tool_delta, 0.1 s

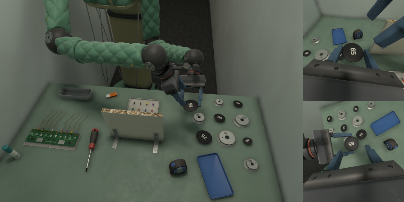R 95 609 524, 51 86 -7, -14 0 -99, 71. L 137 684 535, -13 44 -89, -97 15 21, 64. Camera 843, -4 78 63, 100 5 0

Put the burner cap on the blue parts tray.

R496506488500500500500 L505483541491500501490
